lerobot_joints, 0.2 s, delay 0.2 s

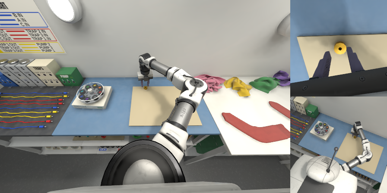R joints 43 91 -93 81 -89 87 -151, 830 -22 53, -1 0 -100, 17 -99 0, 37. Torso joints 632. Base. Head -2 50. Camera 247 -3 600, 64 -2 -76, -3 -100 0
{"j1.pos": 42.7, "j2.pos": 90.7, "j3.pos": -93.2, "j4.pos": 81.4, "j5.pos": -88.7, "j6.pos": 87.2, "j7.pos": -151.3, "grip.pos": 34, "t1.pos": 632.3, "forward.pos": 0.0, "left.pos": 0.0, "turn_left.pos": 0.0, "pan.pos": -1.9, "tilt.pos": 49.9}

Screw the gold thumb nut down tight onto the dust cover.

{"j1.pos": 42.7, "j2.pos": 90.2, "j3.pos": -93.8, "j4.pos": 81.0, "j5.pos": -89.2, "j6.pos": 86.6, "j7.pos": -152.0, "grip.pos": 34, "t1.pos": 632.3, "forward.pos": 0.0, "left.pos": 0.0, "turn_left.pos": 0.0, "pan.pos": -1.8, "tilt.pos": 49.8}
